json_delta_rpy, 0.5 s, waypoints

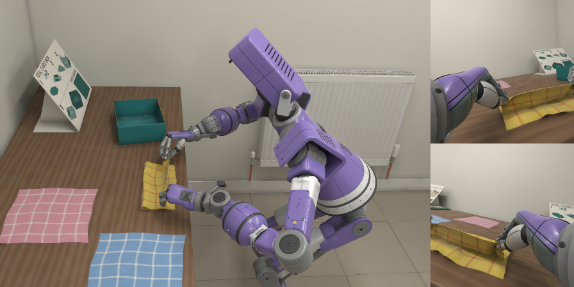R 528 -121 55, 49 49 -72, 83 0 56, 0, tips 15 42 125, 23 49 125, 6 50 127, -12 47 122. L 527 116 54, 46 -57 -68, -83 0 -56, 0, tips 13 -45 124, 22 -47 125, 3 -49 125, -13 -47 122. Base. Camera 535 1331 1051, -11 -84 -54, -99 9 6

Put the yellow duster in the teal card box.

{"right": {"position": {"x": -11.9, "y": -0.6, "z": -16.7}, "rotation": {"roll": -1.5, "pitch": -4.5, "yaw": -1.0}, "thumb": {"thumb_x": 3.9, "thumb_y": 36.5, "thumb_z": -18.2}, "index": {"index_x": -4.5, "index_y": -19.8, "index_z": -9.9}, "middle": {"middle_x": -0.8, "middle_y": -12.9, "middle_z": -7.0}}, "left": {"position": {"x": -15.1, "y": 0.2, "z": -15.7}, "rotation": {"roll": 1.8, "pitch": -4.4, "yaw": 1.2}, "thumb": {"thumb_x": 6.2, "thumb_y": -30.3, "thumb_z": -16.4}, "index": {"index_x": -3.8, "index_y": 18.1, "index_z": -8.8}, "middle": {"middle_x": 1.6, "middle_y": 10.5, "middle_z": -4.9}, "ring": {"ring_x": 0.0, "ring_y": -0.8, "ring_z": 0.0}}, "base": {"forward": 0.1, "left": -0.2, "turn_left": 0.0}}
